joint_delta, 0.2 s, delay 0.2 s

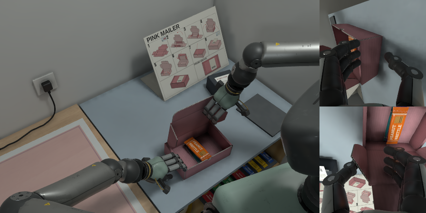R joints 101 38 -110 101 -62 0 43, 574 -147 169, 18 17 -97, -37 93 9, 47, tips 0 -34 146, 23 30 147, 0 30 147, -23 30 147. L joints 69 53 -109 108 -17 6 53, 464 62 54, 14 -75 -64, -9 64 -76, 48, tips 0 33 145, 23 -33 147, 0 -32 147, -23 -32 147. Torso joints 780. Base. Camera -78 323 1059, 63 -23 -74, -35 -94 0

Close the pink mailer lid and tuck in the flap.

R476456496519539429452496t500504499i500500500m500500500r500501500 L500480493487479473512485t500500500i500520496m500516497r500513498 T499 B500500500
